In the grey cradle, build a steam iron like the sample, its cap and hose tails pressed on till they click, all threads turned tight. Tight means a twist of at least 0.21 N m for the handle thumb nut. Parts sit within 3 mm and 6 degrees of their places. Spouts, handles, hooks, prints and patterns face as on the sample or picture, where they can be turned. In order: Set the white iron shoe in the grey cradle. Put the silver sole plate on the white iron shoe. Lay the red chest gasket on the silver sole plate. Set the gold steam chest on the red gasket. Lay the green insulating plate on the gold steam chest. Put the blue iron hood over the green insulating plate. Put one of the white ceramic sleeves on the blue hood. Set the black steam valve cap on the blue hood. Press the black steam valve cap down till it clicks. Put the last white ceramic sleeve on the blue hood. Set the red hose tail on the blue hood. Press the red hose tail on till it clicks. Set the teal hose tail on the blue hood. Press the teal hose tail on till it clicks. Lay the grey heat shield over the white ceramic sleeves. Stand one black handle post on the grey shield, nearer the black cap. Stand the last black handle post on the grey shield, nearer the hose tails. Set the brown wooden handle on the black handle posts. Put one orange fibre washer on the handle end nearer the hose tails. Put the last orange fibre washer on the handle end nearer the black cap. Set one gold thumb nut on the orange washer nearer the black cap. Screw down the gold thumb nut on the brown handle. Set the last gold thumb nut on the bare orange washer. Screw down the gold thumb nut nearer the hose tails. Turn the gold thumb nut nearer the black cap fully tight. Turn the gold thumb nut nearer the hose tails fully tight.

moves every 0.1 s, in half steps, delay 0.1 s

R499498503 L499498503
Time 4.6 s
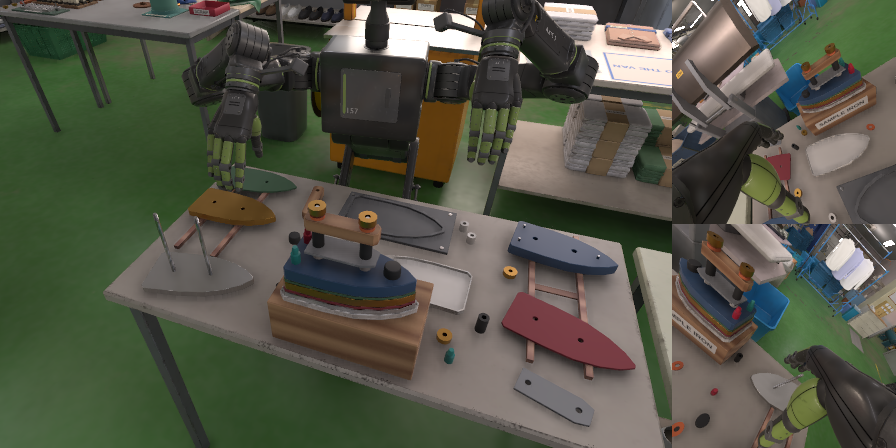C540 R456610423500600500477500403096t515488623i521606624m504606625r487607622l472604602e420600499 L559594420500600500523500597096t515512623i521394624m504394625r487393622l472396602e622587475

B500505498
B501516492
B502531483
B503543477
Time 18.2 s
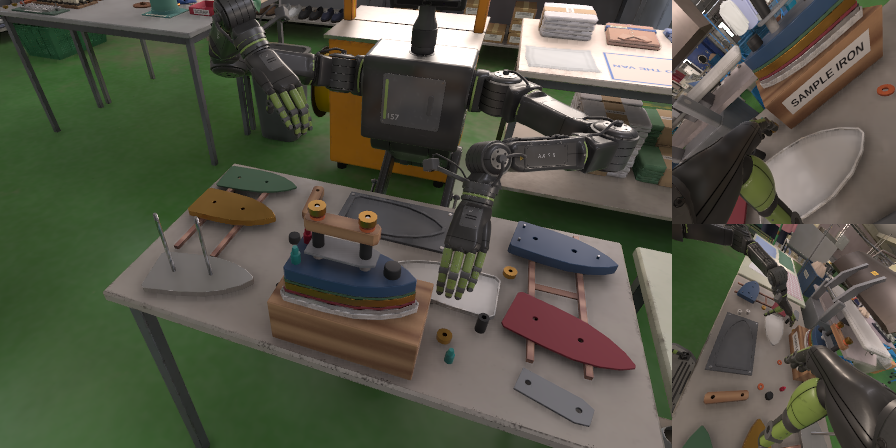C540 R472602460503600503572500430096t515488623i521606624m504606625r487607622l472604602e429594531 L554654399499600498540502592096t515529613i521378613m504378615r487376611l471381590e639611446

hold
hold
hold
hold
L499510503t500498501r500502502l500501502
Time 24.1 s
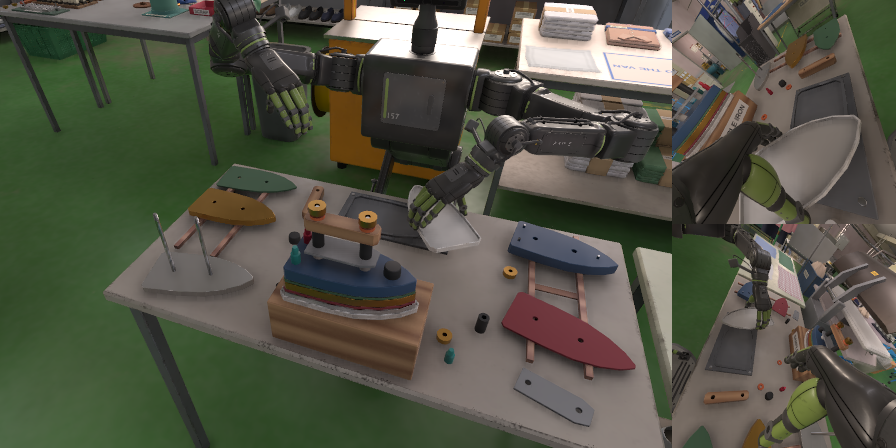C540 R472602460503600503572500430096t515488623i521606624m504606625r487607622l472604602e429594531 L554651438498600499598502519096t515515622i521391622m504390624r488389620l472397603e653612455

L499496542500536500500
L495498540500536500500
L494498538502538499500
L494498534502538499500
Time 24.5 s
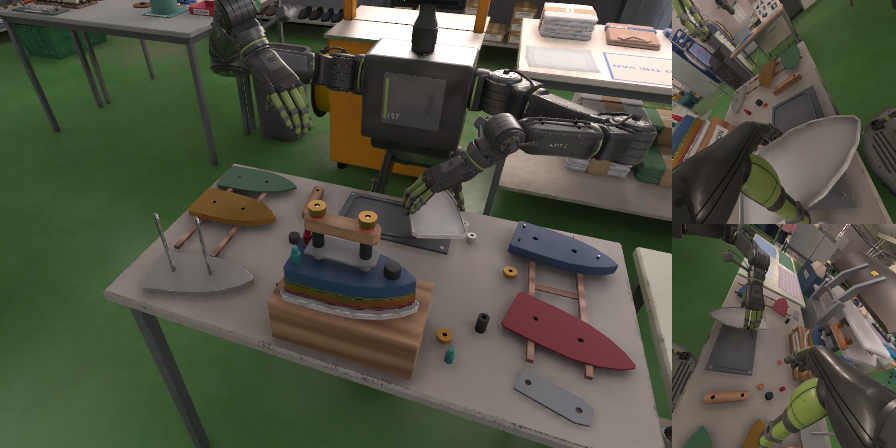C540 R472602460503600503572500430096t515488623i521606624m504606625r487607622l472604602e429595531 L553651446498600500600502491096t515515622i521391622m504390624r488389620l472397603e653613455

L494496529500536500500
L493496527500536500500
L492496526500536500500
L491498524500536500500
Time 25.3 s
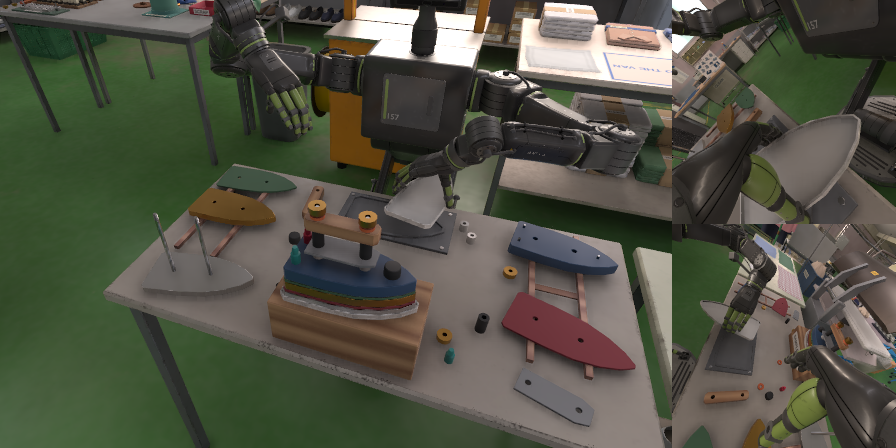C540 R472602460503600503572500430096t515488623i521606624m504606625r487607622l472604602e429595531 L549650457498600501580502440096t515516622i520391622m504390624r487390620l472397603e642615448

L486498508500536500500
L484498505500536500500
L483498503500536500500
L484496500500536500500
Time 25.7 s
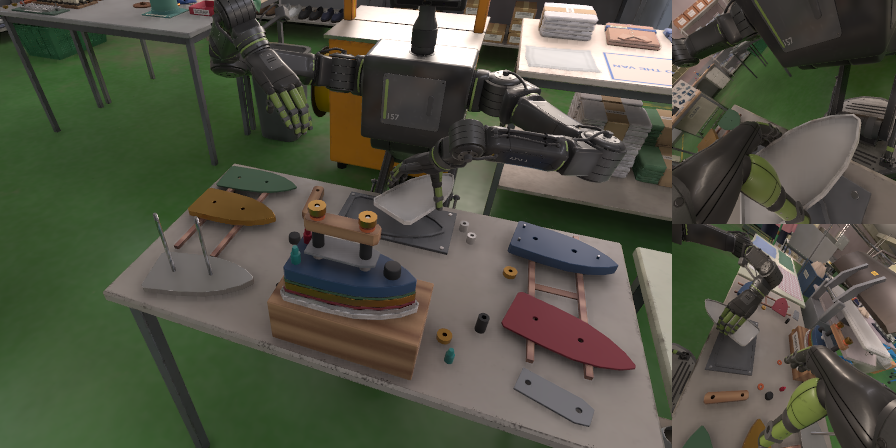C540 R472602460503600503572500430096t515488623i521606624m504606625r487607622l472604602e429595531 L546650458499600502561502421096t515516622i520391622m504390624r487390620l472397603e633616444

L483496498500536500500
L482498497500536500500e446496487
L481498495500536500500e447494489
L482496492498536501500e448494491
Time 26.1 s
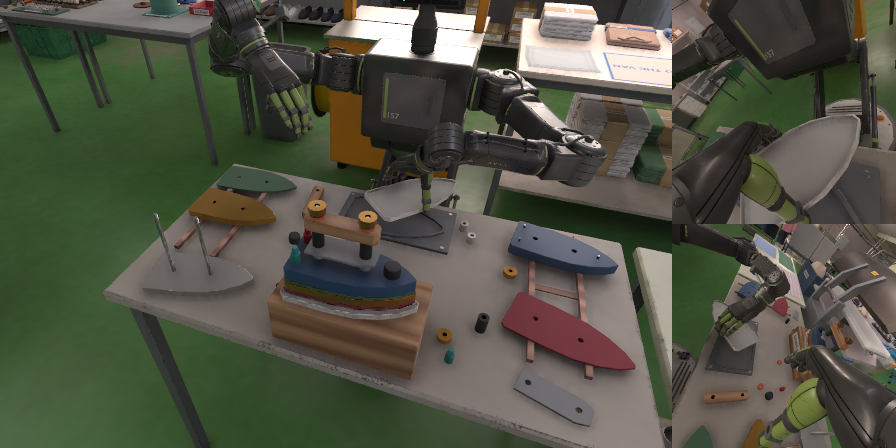C540 R472601460503600503572500430096t515488623i521606624m504606625r487607622l472604602e429594531 L542650457499600503537503407096t515516622i520391622m504390624r487390620l472397603e622617441

L482498492497536499500
L482496492499536498500
L479496492500536500500
L481496491500536500500
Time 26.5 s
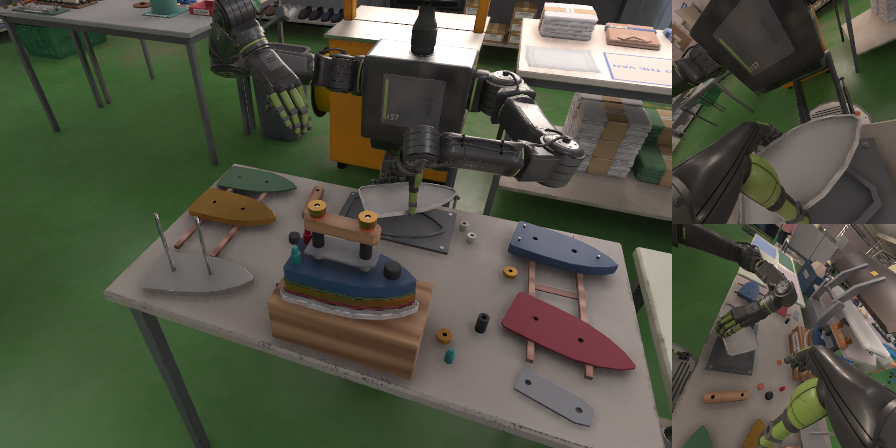C540 R472602460503600503572500430096t515488623i521606624m504606625r487607622l472604602e429595531 L537650455500600502510502401096t515516622i520391622m504390624r487390620l472397603e610616439

L482498492500536500500e443490501
L483500494500536500500t498486504i500506502m501507502r501505502e448480502
L482502492498536501500e450474506
L483510494498532501500e455476506
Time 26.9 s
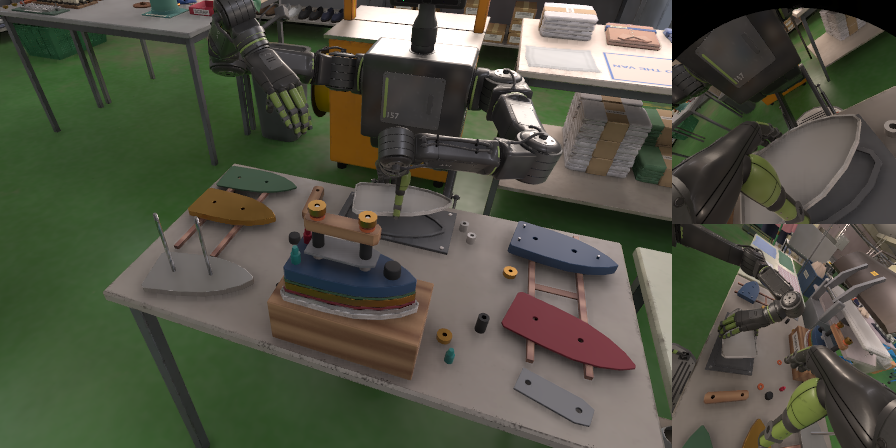C540 R472602460503600503572500430096t515488623i521606624m504606625r487607622l472604602e429594531 L533651454500600502483502402096t515516621i520391622m504391624r487390621l472397603e598614439

L486514496500528500500m500506501r500506502e465478507
L494518497500518500500e480486505
L499520498498508501500e489496502
L500514500e491494501
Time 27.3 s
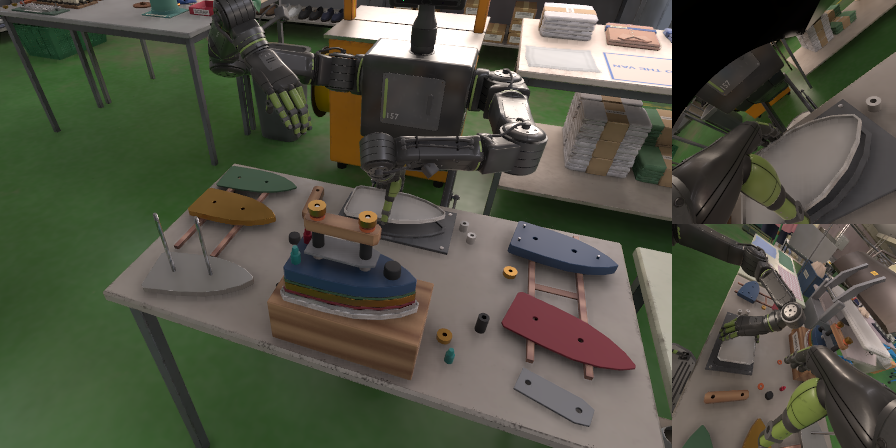C540 R472602460503600503572500430096t515488623i521606624m504606625r487607622l472604602e429595531 L530655452500600502466502406096t514517621i520392622m504391624r487391621l472397603e591610440

L500506500500502500500e497490502
Le494492501
Lt500484505
hold
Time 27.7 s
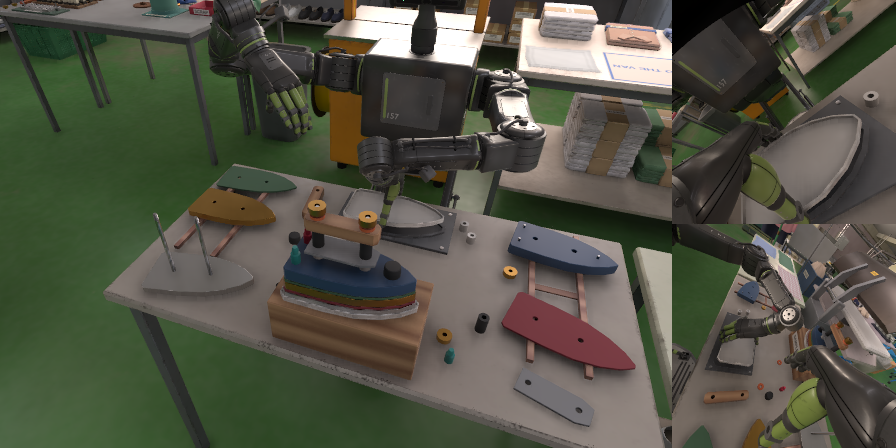C540 R472602460503600503572500430096t515488623i521606624m504606625r487607622l472604602e429594531 L529656452501600502464502407096t514517621i520392622m504391624r487391621l472397603e590608441

hold
hold
L505506501500500504500
L505514501501500506500
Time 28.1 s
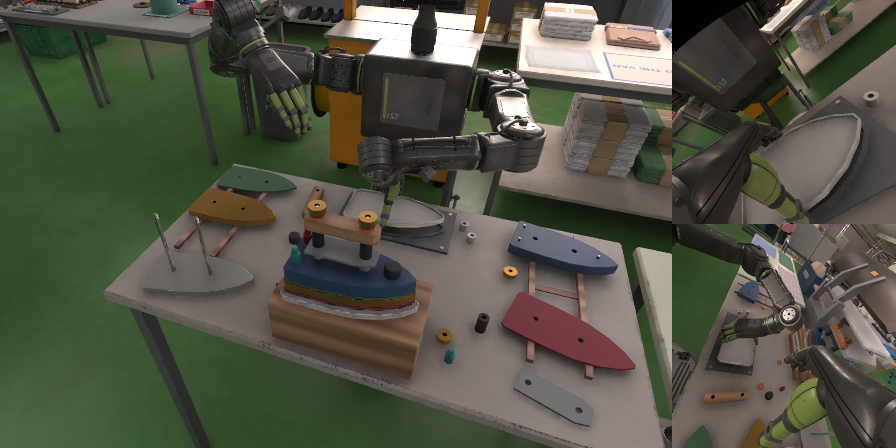C540 R472602460503600503572500430096t515488623i521606624m504606625r487607622l472604602e429595531 L529656452500600502464502407096t515517621i520392622m504391624r487391621l472397603e590608441

L505516501503500505500
L504514502502500503500
L502512503
L501508502
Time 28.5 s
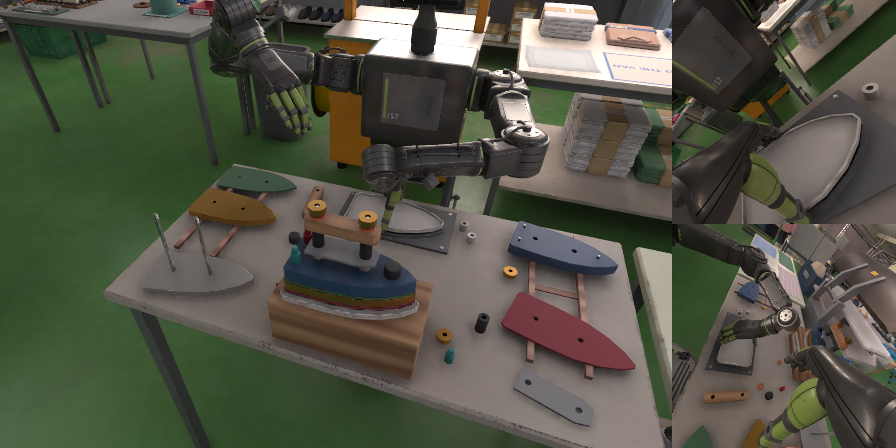C540 R472602460503600503572500430096t515488623i521606624m504606625r487607622l472604602e429595531 L530660452497600503464502407096t516517621i520392622m504391624r487391621l472397603e592611440

L503504501
Lt498485504r501505501
hold
hold
hold
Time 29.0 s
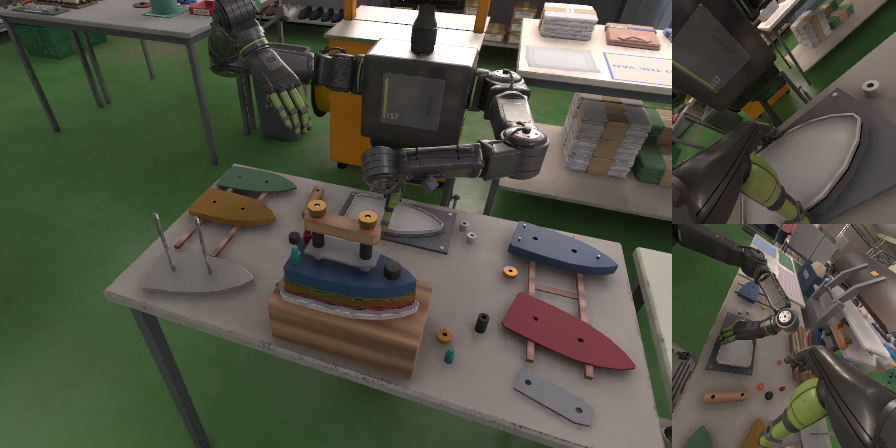C540 R472602460503600503572500430096t515488623i521606624m504606625r487607622l472604602e429595531 L530661453497600503464502407096t515517621i520392622m504391624r487391621l472397603e592612440

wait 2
L503502501t499492503i500503501m500503501r500502501
Lt501500500i500500501m500500501r500500501
Lt500502499i500498499m500498499r500498499l500498499
Lt500504497i500496497m500496497r500496497l500496498
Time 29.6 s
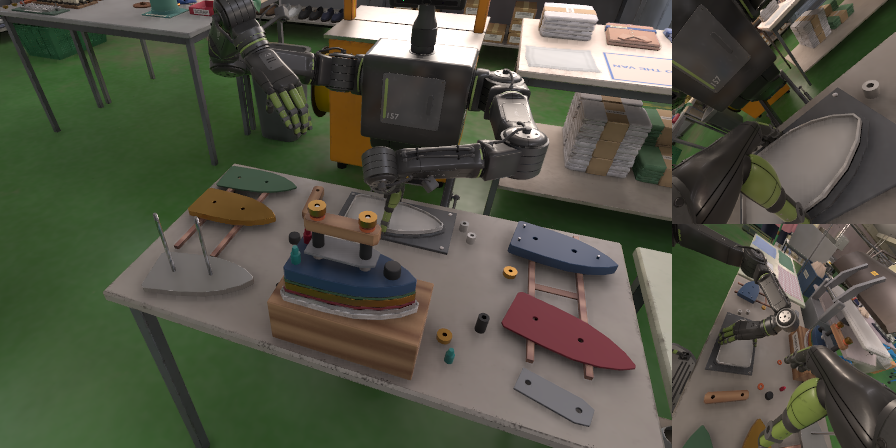C540 R472602460503600503572500430096t515488623i521606624m504606625r487607622l472604602e429595531 L530661452497600503465502407096t515518621i520391623m504391624r487390621l472397603e592612440

Lt500508495i500492494m500492494r500492494l500490493
Lt499506495i500493496m500491494
Lt500503498i500497499m500495497l500493495
Lt500499500i501500500m500499500l500497497
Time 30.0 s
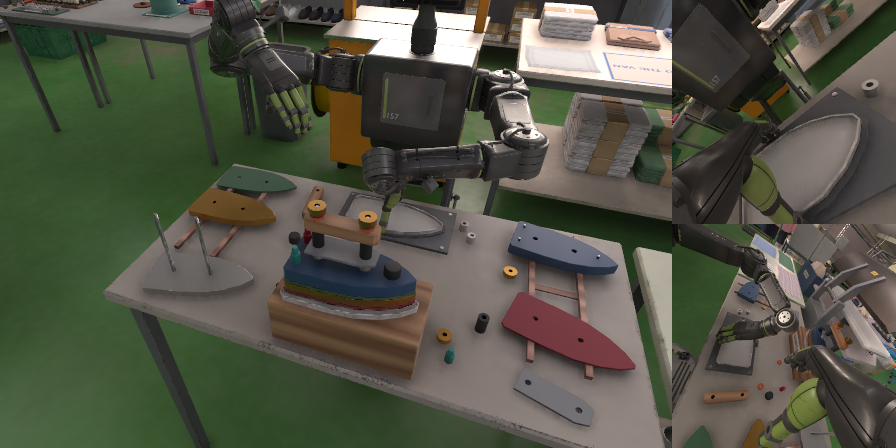C540 R472602460503600503572500430096t515488623i521606624m504606625r487607622l472604602e429595531 L530662452497600503464502407096t514525616i520384618m504382618r487383616l472388597e592612440

Lt501498501m500501501
hold
Li500499500
hold
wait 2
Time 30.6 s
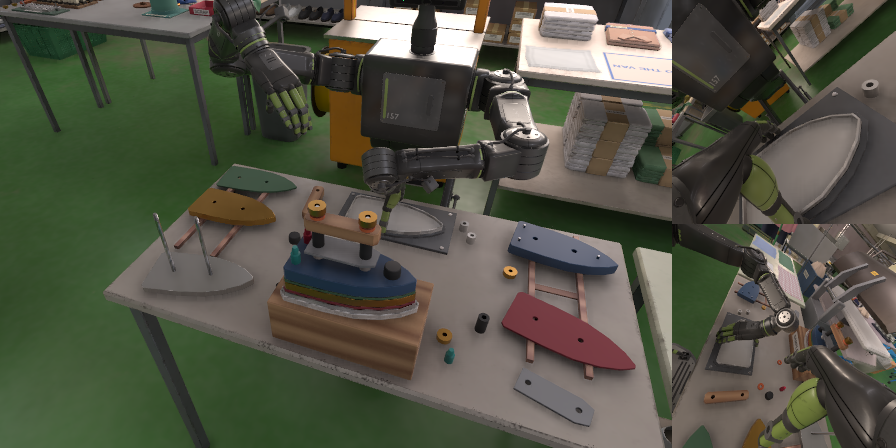C540 R472602460503600503572500430096t515488623i521606624m504606625r487607622l472604602e429595531 L530662452497600503464502407096t515523617i521384618m504383619r487382615l473389597e592612440

Ri501500500r500492501l500499501
Ri502500500m501500500r500462496l502480507
Ri502500500m502500500r502437471l505448498
Rm502500500r502447450l507438471
Rr502474452l505459452
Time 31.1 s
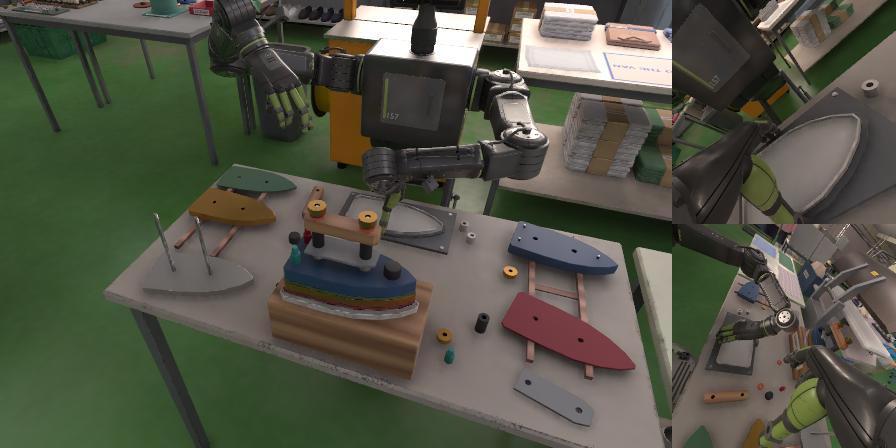C540 R472602460503600503572500430096t515488623i523606624m505606625r488553606l475565607e429595531 L530662452497600503464502407096t515523617i521384618m504383619r487382615l473389597e592612440

Rr501496473l502486462
Rl500500483
hold
R499498498498500501500r500500498l500501498 L503490501
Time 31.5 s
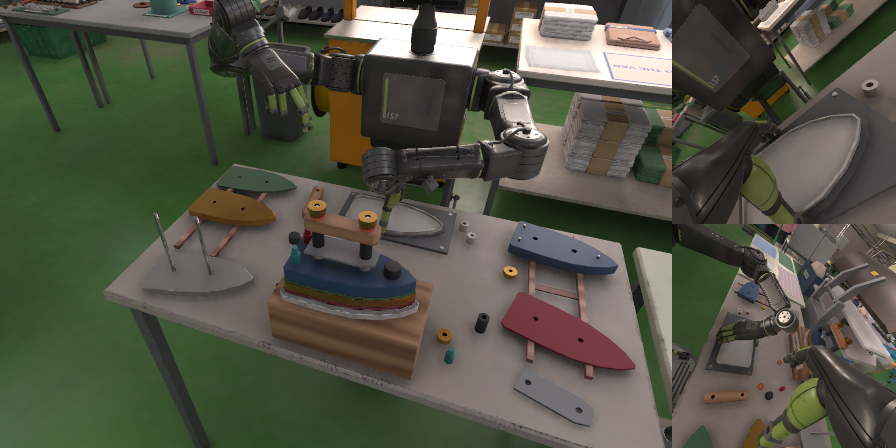C540 R472602460503600503572500430096t515488623i523606624m506606625r490540567l478538562e429595531 L530662452497600503464502407096t515523617i521384618m504383619r487382615l473389597e592612440

R493500492495498503500r500500499 L504478500
R485502483490494506500 L511466496500494500500
R478506474485490511500l501500499 L519458489500484500500e524474498
R470508464480486514500 L528458481500474500500
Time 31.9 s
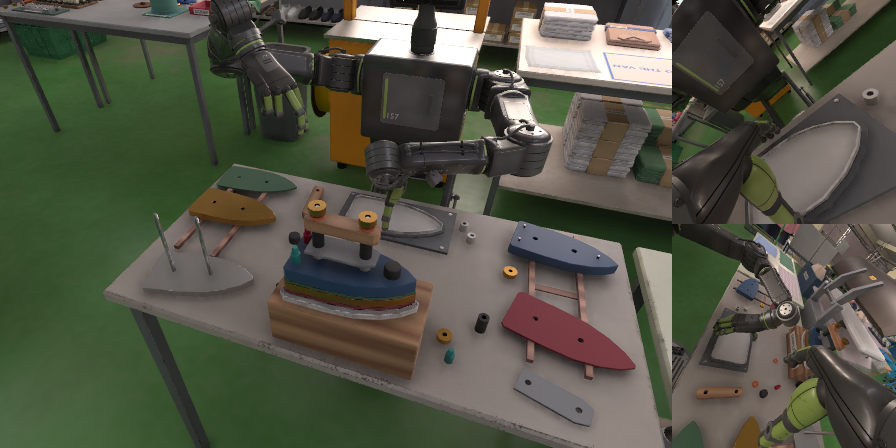C540 R469602457500600498574498433096t515488623i523606624m506606625r490540566l478539560e429595531 L531657452497600503468502405096t515523617i521384618m504383619r487382615l473389597e593610440

R464510458475484517500 L534464475499468498500
R462512455473484518500e498510497 L536470474501464497500
R459512454472484516500e497508499 L538472473502464499500
R458512455472484516500 L537472472500464500500
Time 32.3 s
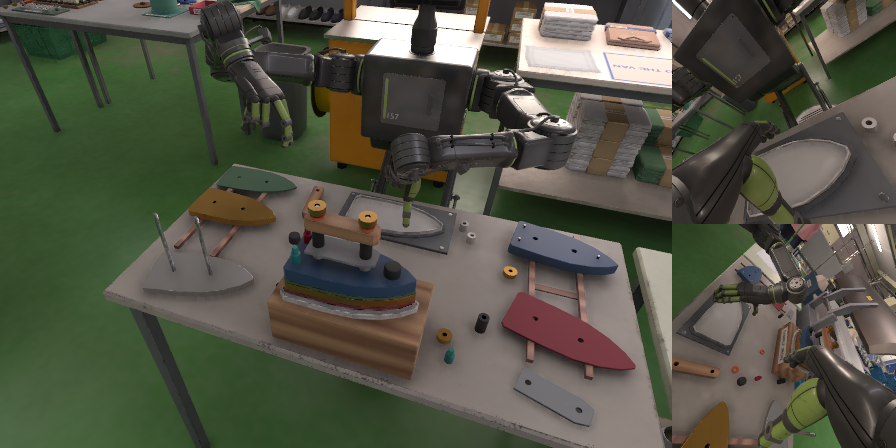C540 R460605447489597480581497442096t515488623i523606624m506606625r490540566l479539560e429597529 L538649446497600503492502400096t515523617i521384618m504383619r487382615l473389597e603606439

R458514455472484516500 L538472473499464498500
R460514456471484514500 L536470474499464498500
R458514455471484514500 L538470473499464498500
R458514455471486514500 L538472473502464499500
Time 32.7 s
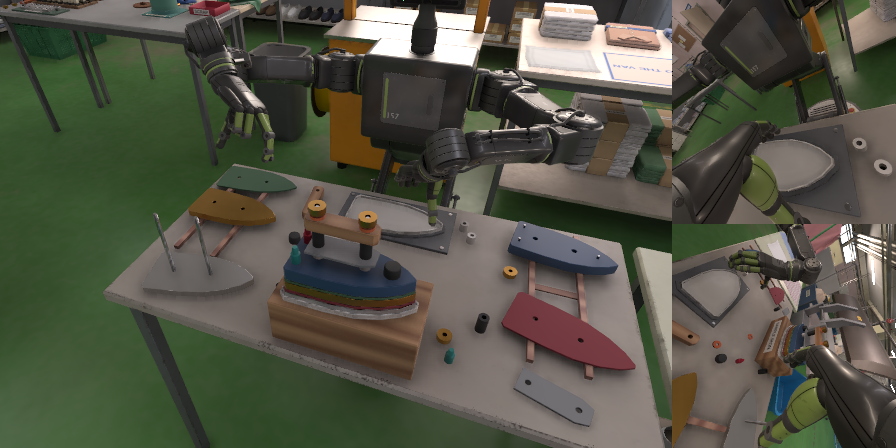C540 R450608436483589458588495453096t515488623i523606624m506606625r490540566l479539560e429601529 L546643440498600502519502402096t515523617i521384618m504383619r487382615l472388597e615604440

R458514455471486514500 L537472472502464499500
R458514455471484514500 L537470472499464498500e545484513
R457514454470484513500 L536470474499464498500e543482514
R457514454470484513500 L536472474502466499500e541488515
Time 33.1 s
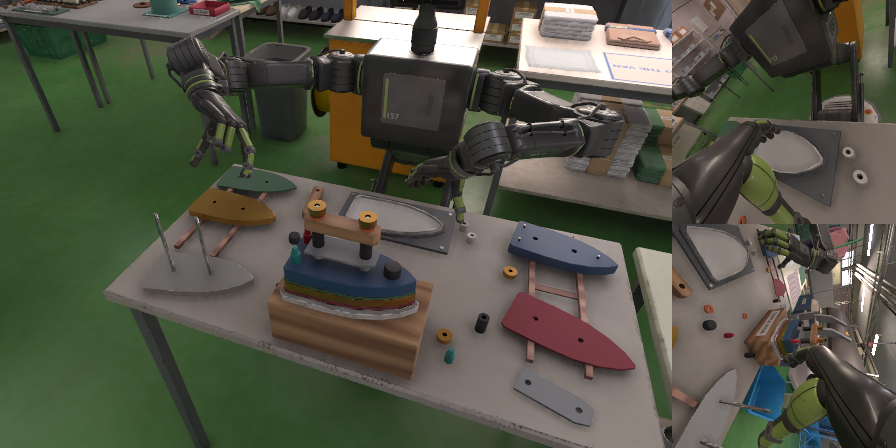C540 R440611425480577439593496464096t515488623i523606624m506606625r490540566l479539560e429606527 L553637433499600501545502411096t515523617i521384618m504383619r487382615l472388597e626602443

R457514454470484513500 L538472473502464499500
R457516454469484511500 L538470473500464500500
R458516455469484511500e513522471 L536470474499464498500
R457514458471484510500e516516468 L535470473499464498500
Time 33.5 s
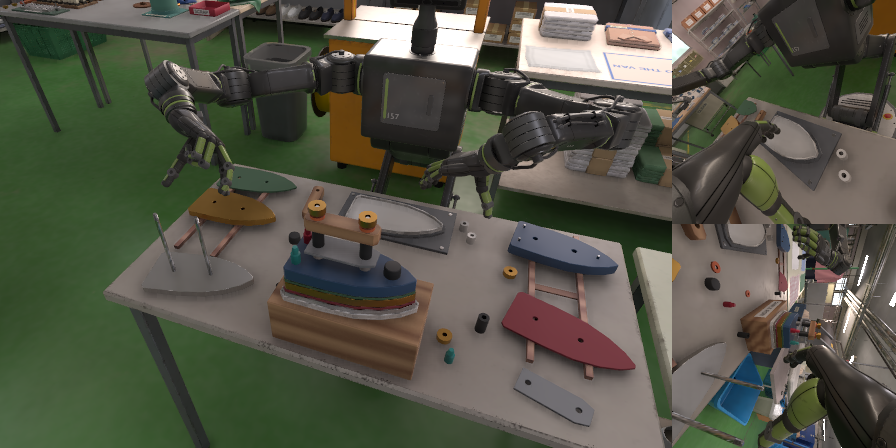C540 R431615414483560422597497476096t515488623i523606624m506606625r490540566l479539560e430612522 L561631427499600502567503426096t515523617i521384618m504383619r487382615l472388597e635599446

R462510462473486509500 L537472472502466499500
R471510471479490508500 L538472473502464499500
R482504481487494505500 L538470473500464500500
R489500490493496504500 L536470474500464500500
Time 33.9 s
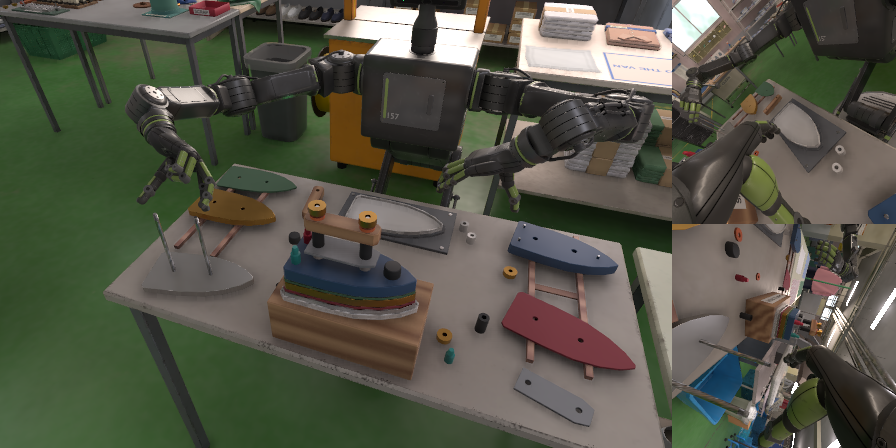C540 R423617406487544411599500486096t515488623i523606624m506606625r490540566l479539560e434614515 L569625421499600503585502447096t515523617i521384618m504383619r487382615l472388597e642598450

L536470474501464497500
R501498502498500501500 L535472473501466497500e519486517
L535472473502464499500e519486517
L536470474500464500500e522490517
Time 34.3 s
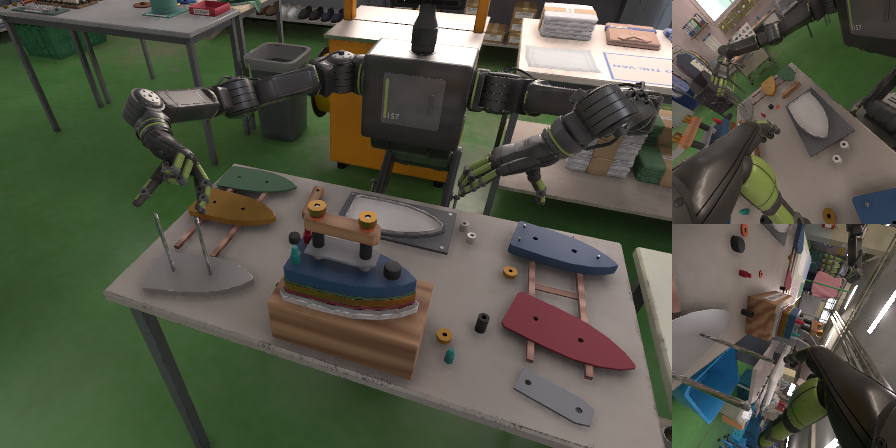C540 R422617405488542410599501487096t515488623i523606624m506606625r490540566l479539560e436614512 L577620414499600503596502471096t515523617i521384618m504383619r487382615l472388597e648596453

L536470474500464500500
L534474475502468499500
L529478478502472499500
L522480482499476498500
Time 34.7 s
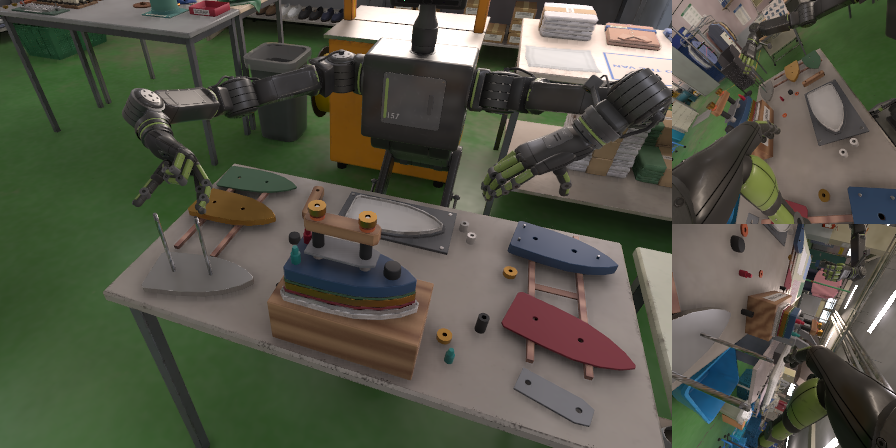C540 R422617405488542410599501487096t515488623i523606624m506606625r490540566l479539560e436614512 L584614409499600505600502496096t515523617i521384618m504383619r487382615l472388596e652594457

L516484488499482498500
L509490495500490500500
L504496500
hold
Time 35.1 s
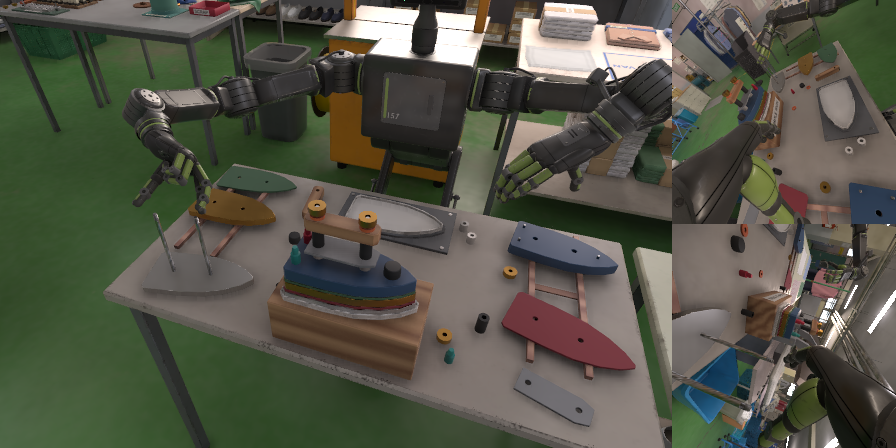C540 R422617405488542410599501487096t515488623i523606624m506606625r490540566l479539560e436614512 L587611406498600504600501508096t515523617i521384618m504383619r487382615l472387596e653593458

hold
L499498503
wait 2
L499498503
hold
L499498503
L499498503
hold
R501500502
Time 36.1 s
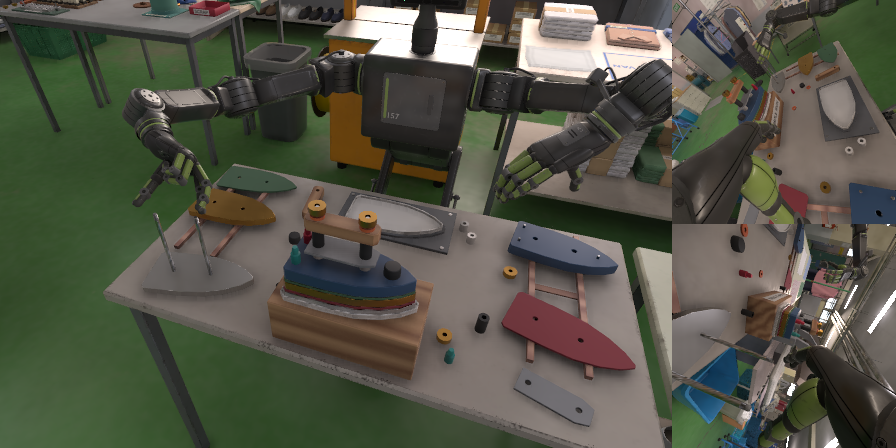C540 R422617405488542410599501487096t515488623i523606624m506606625r490540566l479539560e436614512 L587611406498600504600501507096t515523617i521384618m504383619r487382615l472387596e653593458

R501510502
R502522503
R500540504
R499556503
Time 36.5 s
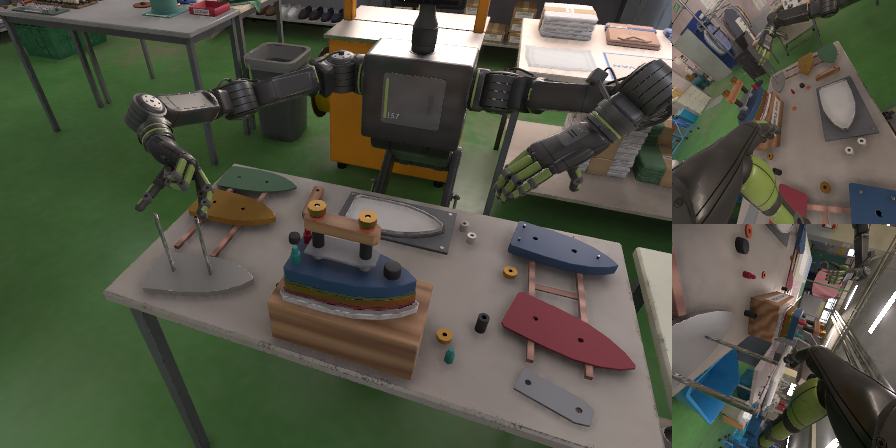C540 R422621405488542410599501487096t515488623i523606624m506606625r490540566l479539560e435616513 L587611406498600504600501507096t515523617i521384618m504383619r487382615l472387596e653593458

R499564503498500501500
R499562503
R499558503
R502554503e501524509
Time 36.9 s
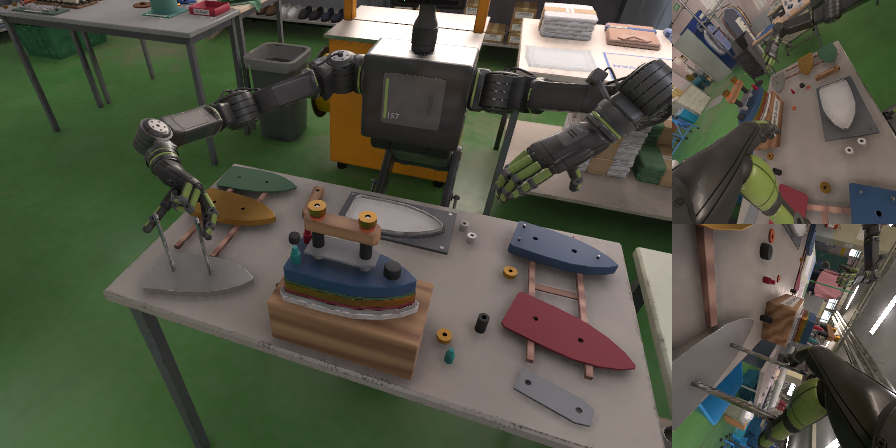C540 R422635405488542410599501487096t515488623i523606624m506606625r490540566l479539560e435624515 L587611406498600504600501507096t515523617i521384618m504383619r487382615l472387596e653593458

R503546501e501516506
R501536502
R501528502
R501520502
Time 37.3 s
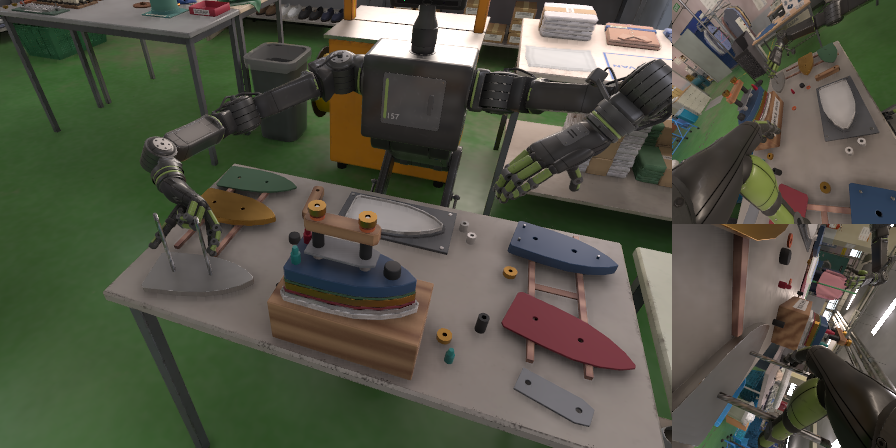C540 R422645405487541410599501487096t515488623i523606624m506606625r490540566l479539560e435628516 L587611406498600504600501507096t515523617i521384618m504383619r487382615l472387596e653593458

R501510502
R501504502
hold
hold
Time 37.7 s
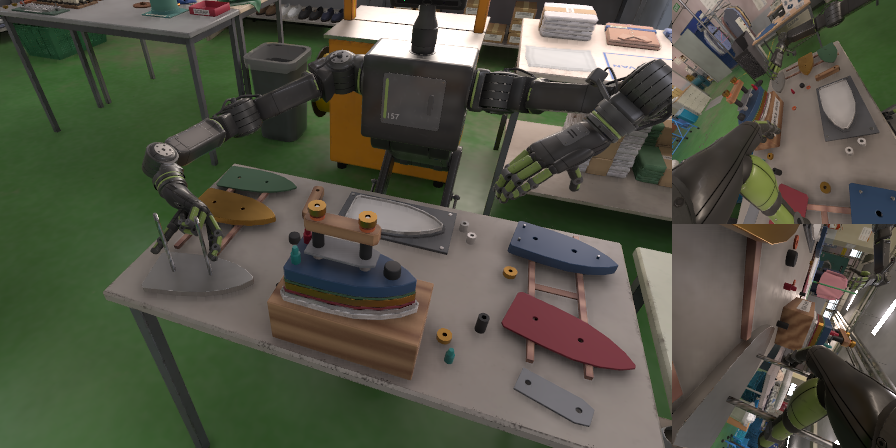C540 R422647405488542410599501487096t515488623i523606624m506606625r490540566l479539560e435630516 L587611406498600504600501507096t515523617i521384618m504383619r487382615l472387596e653593458

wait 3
Rt500505501i500492501m500495500
hold
Rt500504501i501493501m500495500
Rt500507500i501495500m500495500
Ri500495500m500495500
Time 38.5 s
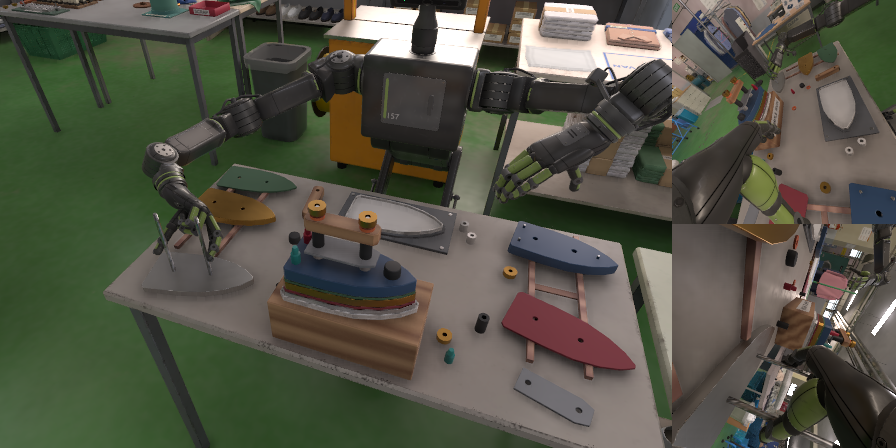C540 R422647405488542410599501487091t515493624i524597626m506601625r490540566l479539560e435630516 L587611406498600504600501507096t515523617i521384618m504383619r487382615l472387596e653593458

Rt500505500i500501500m500495500
Rt500499500m500495500
Rm500495500
Rm500495500
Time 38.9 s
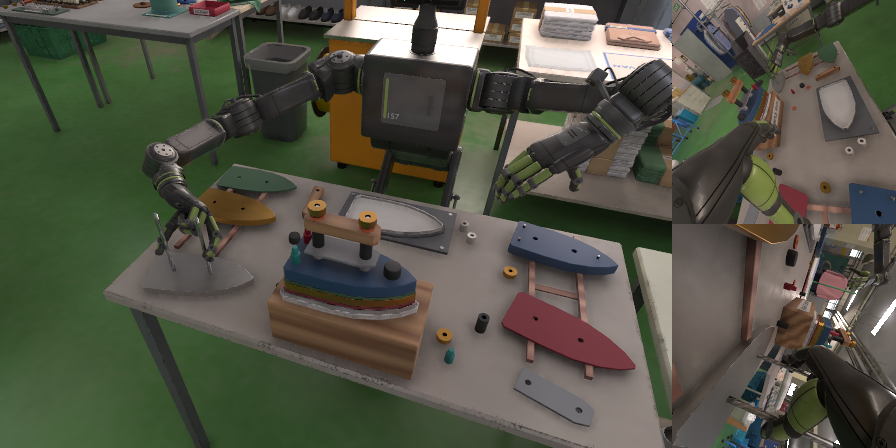C540 R422647405488542410599501487085t515496624i524598625m506594625r490540566l479539560e435630516 L587611406499600504600501507096t515523617i521384618m504383619r487382615l472387596e653593458

Rm500495500
Rm500495500
Rm500495500
Rm500495500
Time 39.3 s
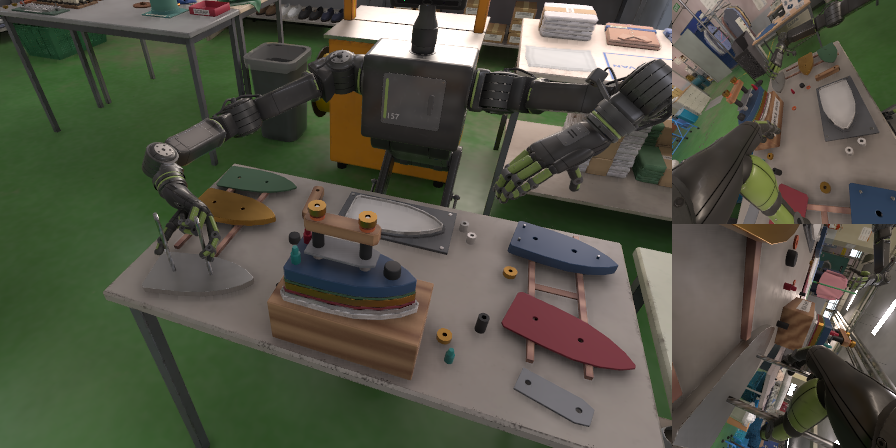C540 R422647405488542410599501487083t515495624i524598625m506588625r490540566l479539560e435630516 L587611406498600504600501507096t515523617i521384618m504383619r487382615l472387596e653593458

Rt500503501m501500500
R499498503t500512502i500496501m500497500r500500499l500500499
Rt500520502i499491501m500493499r500500497l500500497
Rt501524500i499489501m500489498l501500497
Rt501522500i499488501m500489498r500500497
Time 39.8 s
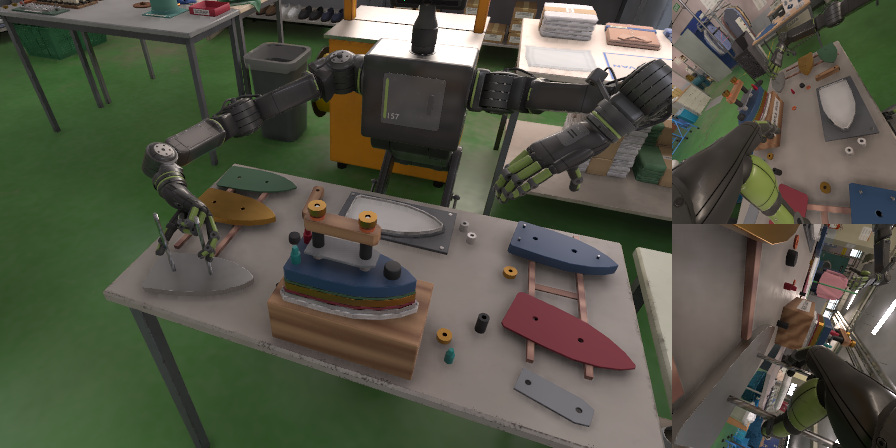C540 R422647405487542410599501487077t515499625i524597626m506586625r490540564l479539558e435630516 L587611406498600504600501507096t515523617i521384618m504383619r487382615l472387596e653593458

Rr500500497l501501497
hold
Rr500500497l500500498
Rr500500497l500500498
hold
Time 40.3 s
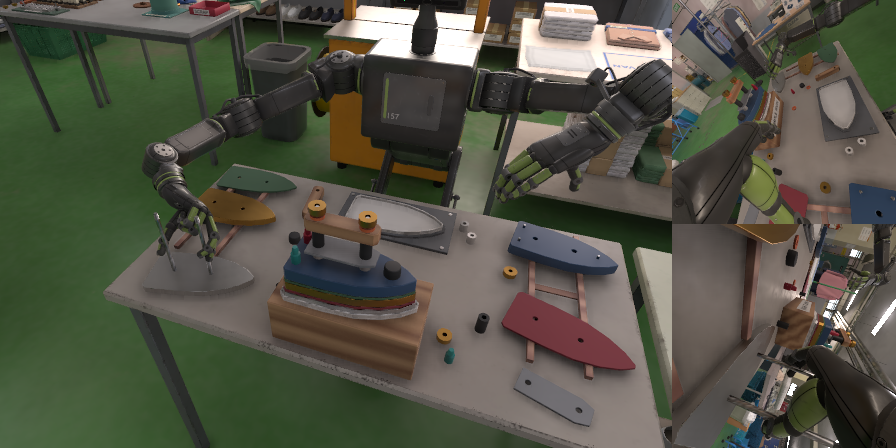C540 R422647405488542410599501487075t515500625i523596625m506585624r490540560l479540554e435630516 L587611406499600504600501507096t515523617i521384618m504383619r487382615l472387596e653593458

hold
R501482502r500501498l500501498
R501466502
R501442502
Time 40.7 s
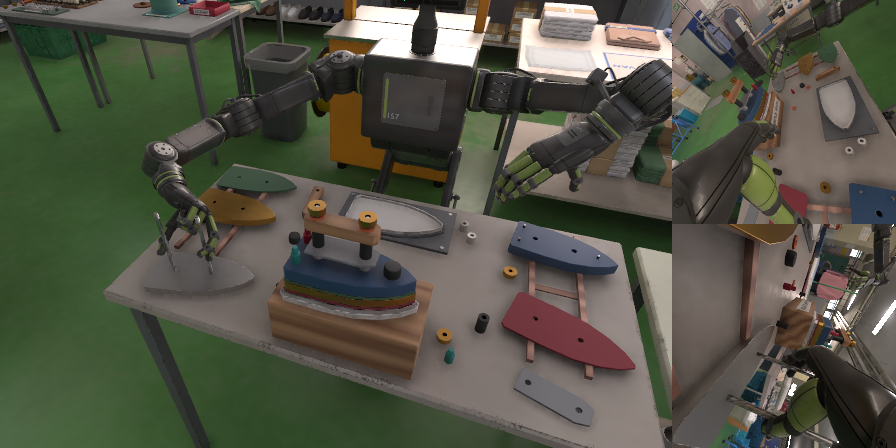C540 R422646405488542410599501487074t518500625i524596626m506584624r490541558l479540552e435630516 L587611406499600504600501507096t515523617i521384618m504383619r487382615l472387596e653593458

R502424503t496520501r499501499l500501499
R503428505
R503448505t495520500m500493500r500502499
R502472503
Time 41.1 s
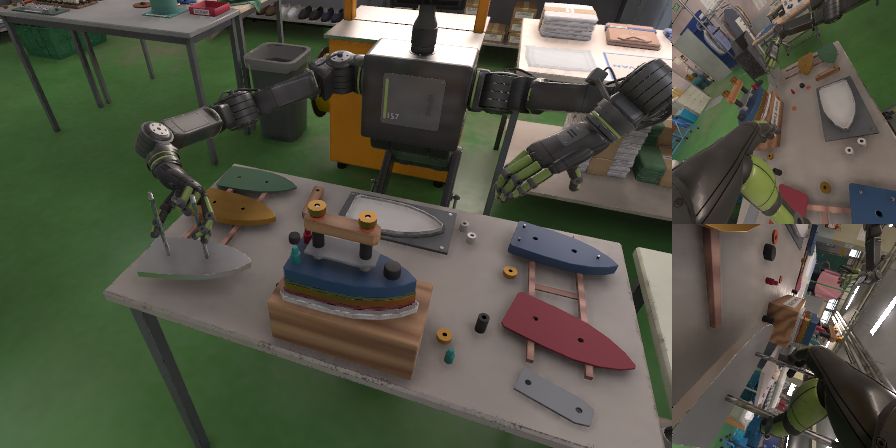C540 R422634405488542410599501487075t518500625i524596626m506584624r490542556l478542551e434625516 L587611406499600504600501507096t515523617i521384618m504383619r487382615l472387596e653593458

hold
hold
hold
hold
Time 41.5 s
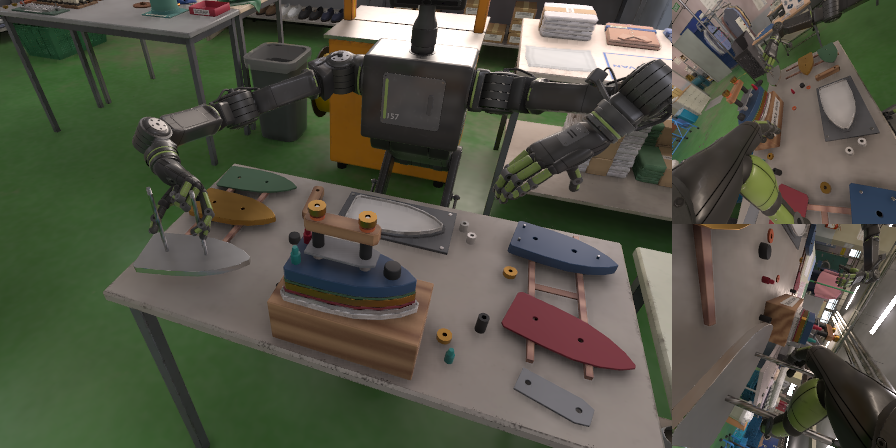C540 R422632405488542410599501487074t517501625i524596626m507584625r490543556l478542551e434623516 L587611406499600504600501507096t515523617i521384618m504383619r487382615l472387596e653593458

Rt495519500i499489501m499491499
hold
R502492503
hold
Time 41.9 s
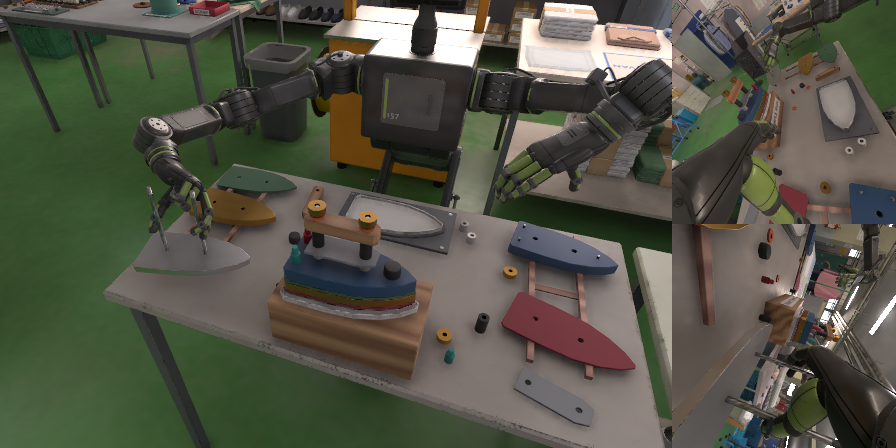C540 R422632405488541410599501487074t516500625i525595625m507584625r490543556l478542551e434623516 L587611406499600504600501507096t515523617i521384618m504383619r487382615l472387596e653593458

hold
B497497500
B488489500
R500492507 B477480501
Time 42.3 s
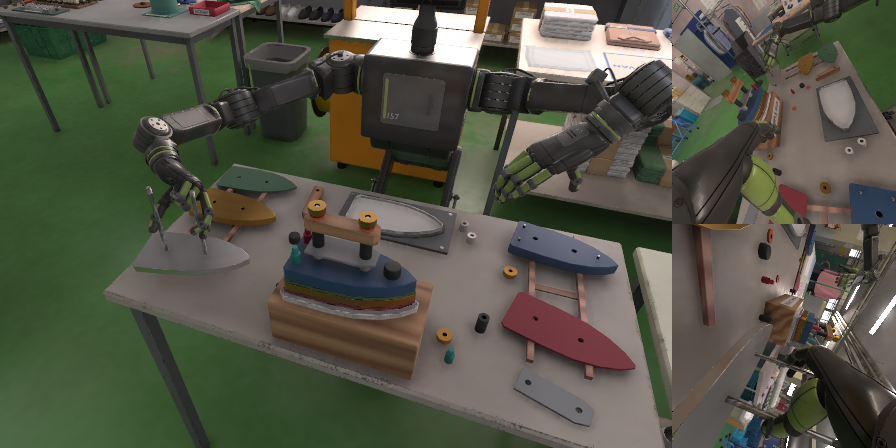C540 R422632405488542410599501487074t516500625i525595625m507584625r490543556l478542551e434623516 L587612406498600505600501507096t515523617i521384618m504383619r487382615l472387596e653593459

B472475501
B476478500
B487488500
R507500489502500499500
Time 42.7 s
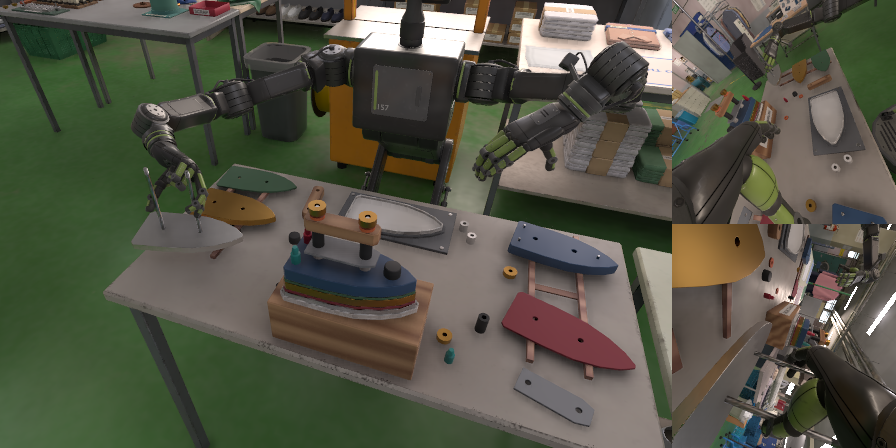C540 R415631421488541409599501487074t516500625i525595625m507584625r490543556l478542551e428623529 L580610422499600503600501507096t515523617i521384618m504383619r487382615l472387596e648593472

R513500483
hold
Rm500494500
hold
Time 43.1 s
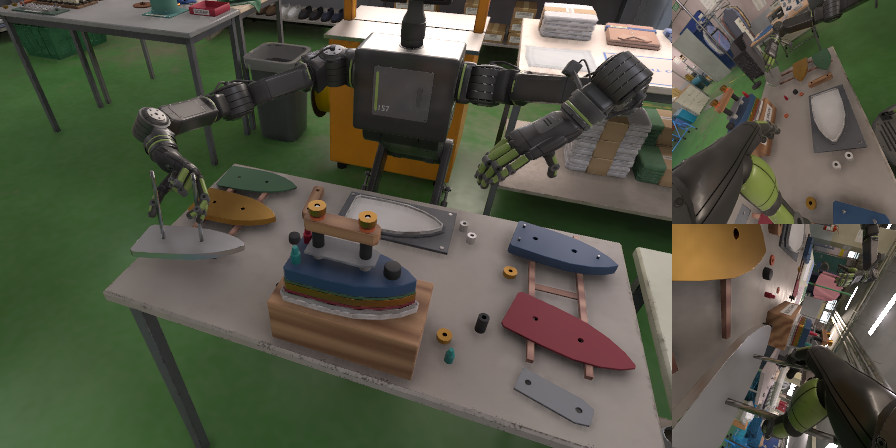C540 R418633417488542410599501487072t515501625i525595625m506581624r490543556l478542551e429623529 L582612419498600505600501508096t515523617i521384618m504383619r487382615l472387596e647593472

hold
hold
Rt498519501
hold
